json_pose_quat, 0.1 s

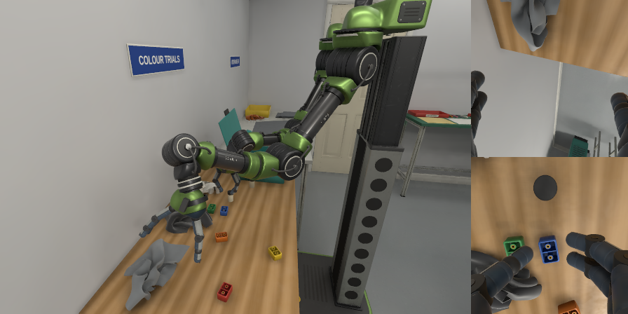R 507 228 956, 0 -1 -100, -100 -1 0, 34, tips 0 -26 146, 12 25 147, -12 25 147. L 532 687 1059, 33 34 -88, -94 6 -33, 126, tips 0 75 145, 12 -74 147, -12 -74 147. Base. Camera 270 1124 1494, 20 -90 -38, -98 -21 0
{"right": {"position": [0.507, 0.228, 0.956], "rotation": [0.003, 0.711, -0.703, 0.001], "gripper": 0.034, "thumb": [0.000, -0.026, 0.146], "index": [0.012, 0.025, 0.147], "middle": [-0.012, 0.025, 0.147]}, "left": {"position": [0.532, 0.687, 1.059], "rotation": [0.247, -0.685, 0.686, 0.004], "gripper": 0.126, "thumb": [0.000, 0.075, 0.145], "index": [0.012, -0.074, 0.147], "middle": [-0.012, -0.074, 0.147]}, "base": [0.000, 0.000, 0.000]}

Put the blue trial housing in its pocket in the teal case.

{"right": {"position": [0.513, 0.236, 0.955], "rotation": [-0.002, 0.712, -0.703, 0.001], "thumb": [0.000, -0.026, 0.145]}, "left": {"position": [0.532, 0.686, 1.059], "rotation": [0.247, -0.685, 0.686, 0.003]}}
